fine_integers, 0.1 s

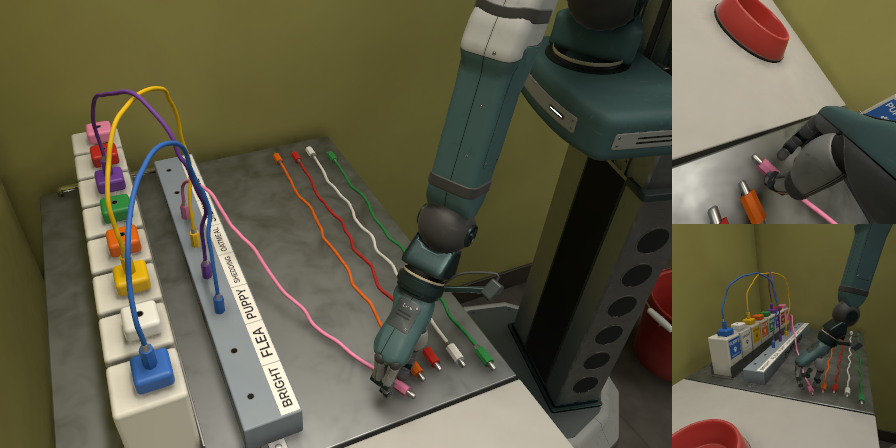R 461 379 23, 0 -1 -100, 74 67 -1, 8, tips 16 32 124, 15 68 126, 6 43 74. Base. Camera 636 862 726, -13 -76 -64, -99 16 1
46126,37914,2297,12739,28710,-143,822,1625,3210,12433,1532,6760,12572,632,4304,7411,0,0,0

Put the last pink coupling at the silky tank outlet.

46211,38045,2672,12735,28668,-38,710,1569,3136,12383,1524,6728,12570,627,4316,7434,-13,0,3
